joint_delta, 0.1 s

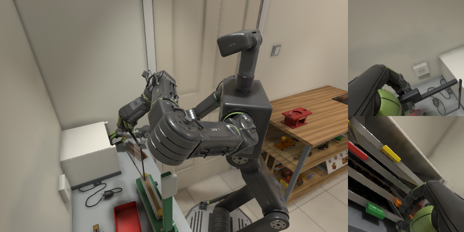R joints 40 9 -41 49 31 8 0, 712 -57 76, 71 29 -64, 59 26 77, 14, tips 15 30 124, 23 58 124, 7 62 125, -10 40 66, -21 39 60. L joints 131 50 -103 127 78 -97 120, 438 209 408, 26 -14 -96, -71 -70 -9, 7, tips 15 -37 124, 23 -59 125, 6 -58 125, -10 -43 56, -22 -42 51. Torso joints 451. Base. Camera 135 766 814, 19 -84 -51, -98 -22 -1

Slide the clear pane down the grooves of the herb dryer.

R469512529556495472483512t500499500i502517503m500506502r500500500l500500500 L501501501501501499500493t501483494i499508497m500509496r500501500l500500500 B500500501
